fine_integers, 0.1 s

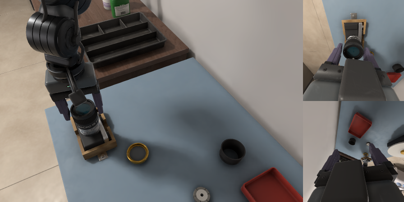R 530 -172 217, 7 53 -85, -78 -50 -37, 94. L 216 269 120, 0 0 -100, 98 -21 0, 68. Base. Camera 212 -117 552, 28 59 -76, 89 -45 -1
52954,-17164,21747,-23294,11585,2453,9400,21590,26944,11955,-24462,-19697,13,6756,0,0,0

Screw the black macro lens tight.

52954,-17165,21750,-23294,11585,2453,9400,21587,26940,11971,-20151,-24092,16,7256,-2,9,0
